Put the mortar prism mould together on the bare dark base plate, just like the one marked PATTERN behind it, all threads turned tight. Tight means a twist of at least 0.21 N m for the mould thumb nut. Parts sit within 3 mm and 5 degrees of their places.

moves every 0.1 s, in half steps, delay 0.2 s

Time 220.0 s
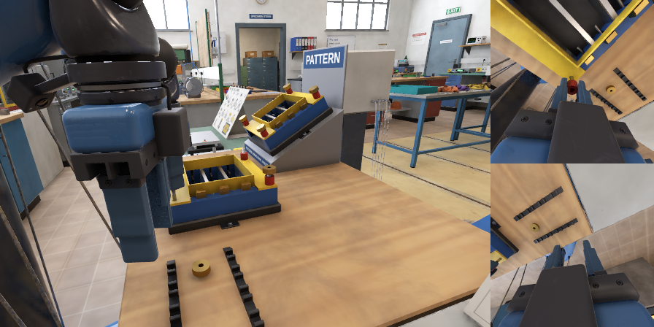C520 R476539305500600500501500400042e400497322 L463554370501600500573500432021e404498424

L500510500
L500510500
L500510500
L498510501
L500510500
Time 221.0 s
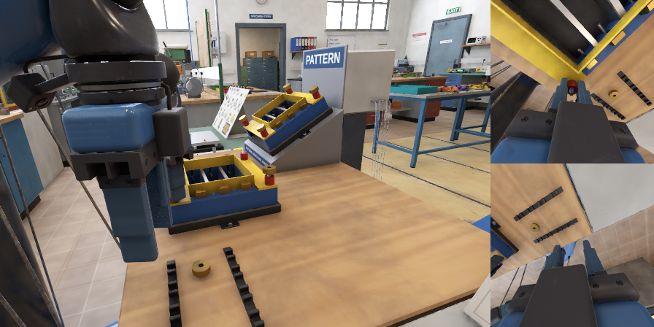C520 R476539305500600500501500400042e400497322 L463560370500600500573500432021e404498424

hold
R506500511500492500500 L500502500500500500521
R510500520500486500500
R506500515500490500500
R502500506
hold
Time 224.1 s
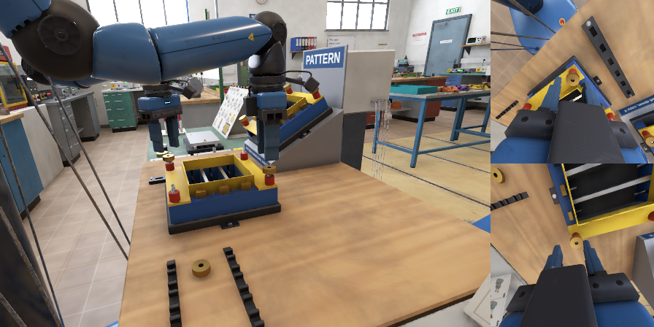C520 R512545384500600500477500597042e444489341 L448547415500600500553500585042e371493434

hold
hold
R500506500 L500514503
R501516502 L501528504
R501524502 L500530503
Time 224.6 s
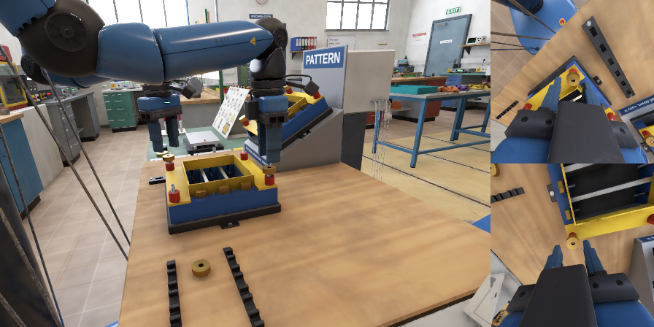C520 R512546385500600500475500597042e445488342 L448547415500600500553500584042e371493434

R500530500 L500526500
R499526498 L500516500
R500516500
R500506500
hold
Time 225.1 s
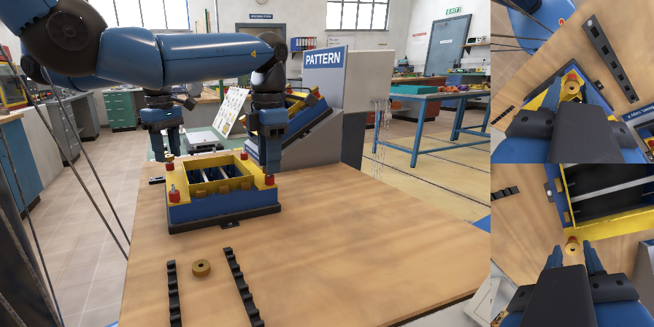C520 R512553386500600500475500597042e445488342 L449554415500600500554500584042e371493434

hold
R500500500500502500460 L500498500500502500460
R500500500500512500460 L500500500500512500460
R500500500502550499460 L500500500500552500460
R500500500502592499464 L499500498500592500500
R499500498500612500500 L499500498500610500464
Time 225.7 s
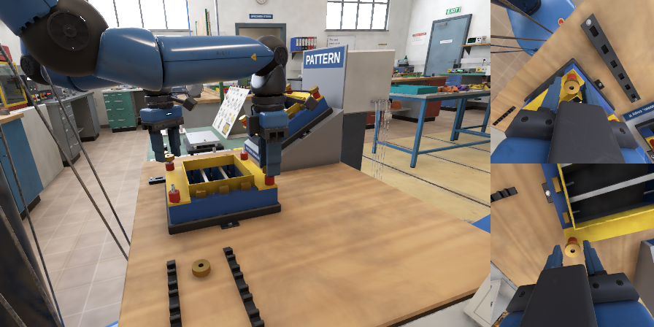C520 R512554386500600500479500598036e446488342 L449554415500600500557500582042e371493434

R500500500500614500500 L500500500500614500500
R500500500500614500500 L500500500500614500500
R500500500500614500500 L500500500499614498500
R500500500500614500500 L500500500499614498500
R500500500500614500500 L499500498502614499500
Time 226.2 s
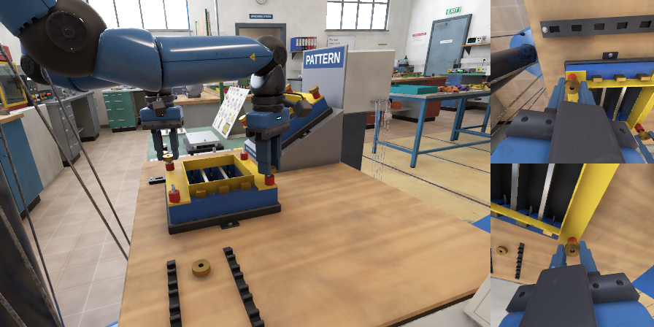C520 R512554386501600500571500570028e445488342 L449554415500600500600500496028e371493434

R500500500502616499500 L499500498502616499500
R500500500502616499500 L499500498500616500500
R500500500502614499500 L499500498500614500500
R500500500502614499500 L500500500500614500500
R500500500502614499500 L498500501500614500500
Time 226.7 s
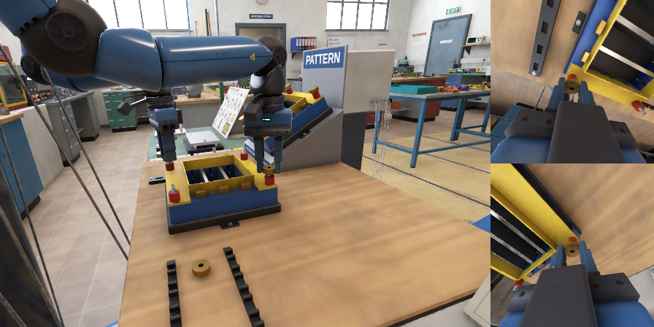C520 R512554386500600500595499468028e445488342 L449554415500600500542500409028e371493434

R500500500502614499500 L498500501500614500500
R502500499500614500500 L498500501500614500500
R502500499500614500500 L498500501502614499500
R502500499502614499500 L498500501502614499500
R502500499502616499500 L498500501502614499500
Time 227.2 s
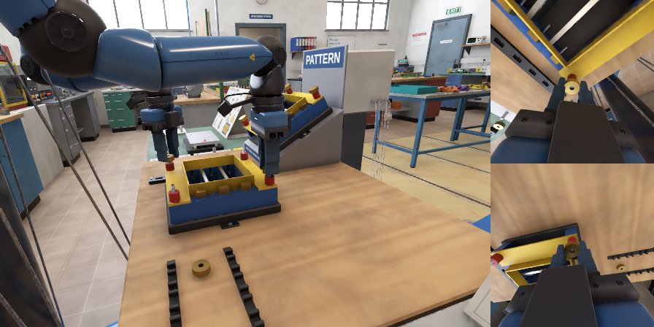C520 R512554386501600500515500401028e445488342 L449554415500600499438500422028e371493434

R502500499502616499500 L498500501502614499500
R502500499502614499500 L498500501502614499500
R502500499502614499500 L498500501502616499500
R502500499502614499500 L500500500500616497500
R502500499502614499500 L500500500499614498500
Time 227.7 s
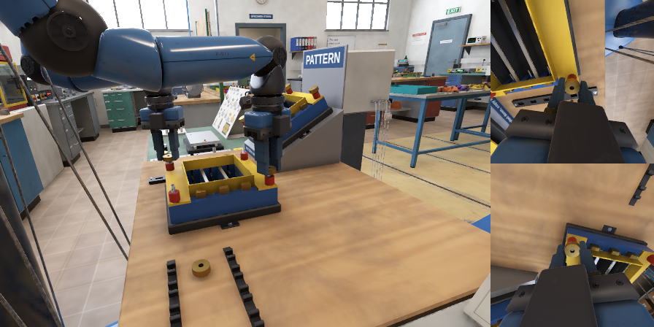C520 R512554386500600500419500442028e445488342 L448554415500600499402500519028e371493434

R500500497502614499500 L500500500499614498500
R500500497500614500500 L500500500499614498500
R499500498500608500500 L500500500499606498500
R499500498500566500500 L500500500499566498500
R499500498500522500500
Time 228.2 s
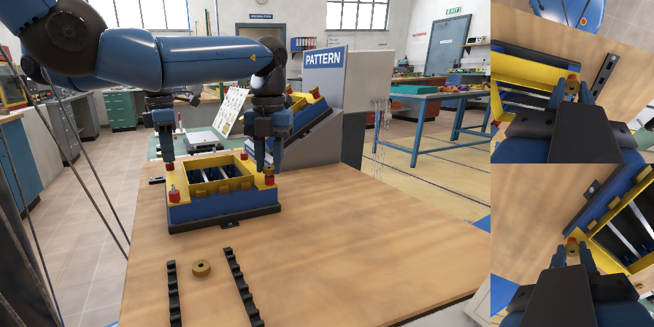C520 R512554386500600500411500546028e445488342 L448554415500600500473500596028e371493434

hold
L500500500500500500500
R499500498500498500510 L500500500500500500510
R499500498500498500509 L500500500500498500509
R499500498498488501500 L500500500500488500500
R499500498498446501500 L500500500500448500500
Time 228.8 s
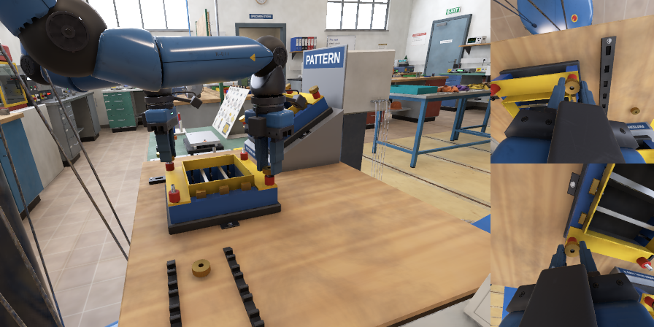C520 R512554386501600500428500570028e445488342 L448554415500600500502500600028e371493434

R500500500500404500500 L500500500500406500500
R500500500500386500500 L500500500500388500500
R500500500500384500500 L500498500498384501500
R500500500500384500500 L500498500498382501500
R500498500500384500500 L500500500500382500500
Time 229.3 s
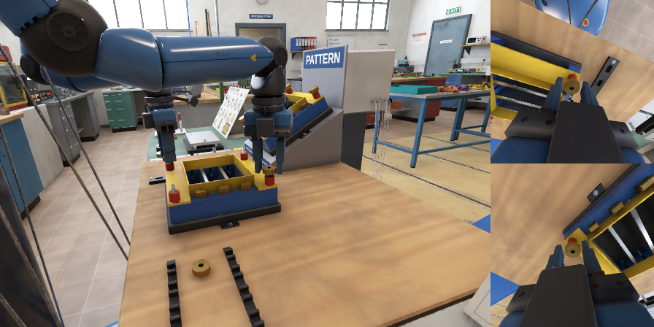C520 R512554386500600500401500516037e445488342 L449554415500600500444500583037e370493434

R500498500500384500500 L500500500500384500500
R500500500500384500500 L500500500498384501500
R500500500500384500500 L500500500498384501500
R500500500499382498500 L500500500501384502500
R500500500499382498500 L500498500501384502500
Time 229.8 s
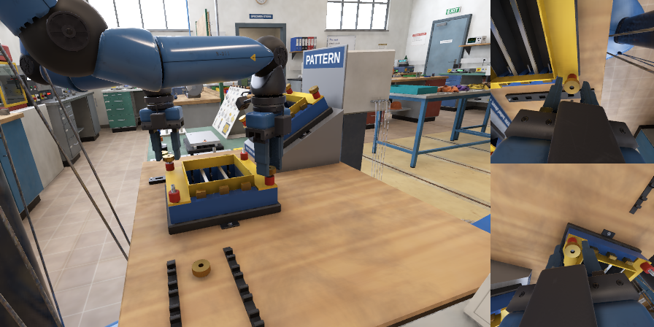C520 R512554386500600500443500418037e445488342 L448554415501600499401500486037e370493434

R500500500498384501500 L500498500498384501500
R500498500498384501500 L499500498498384501500
R500498500500384500500 L499500498500384500500
R497500500500384500500 L500500500500384500500
R500500500500384500500 L500500500498384501500
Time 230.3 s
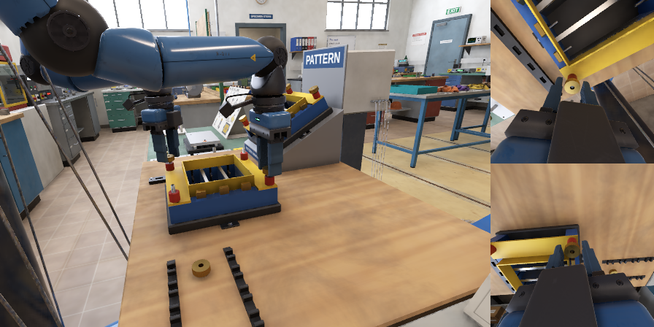C520 R512554386501600500549500413037e445488342 L448554415500600499470499405037e371493434

R500500500500384500500 L500500500498382501500
R500500500499384498500 L500500500500382500500
R500500500499384498500 L500500500500384500500
R500498500498384501500 L500498500498384501500
R500498500498384501500 L500498500498384501500
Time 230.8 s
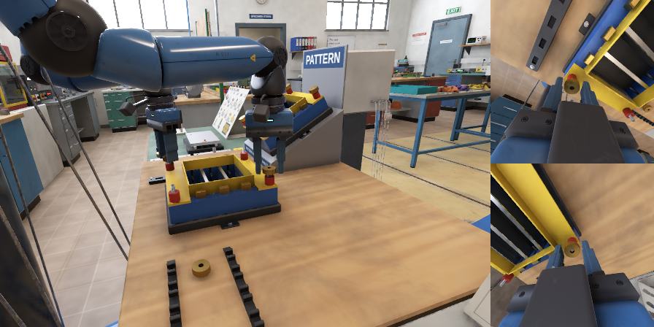C520 R512554386501600500600499507037e445488342 L449554415500600500573500432037e371493434

R500500500500384500500 L500500500500384500500
R499500498500384500500 L500500500500384500500
R499500498500384500500 L497500500500384500500
R500500500500382500500 L499500498498384501500
R500500500499390498500 L500500500498392501500
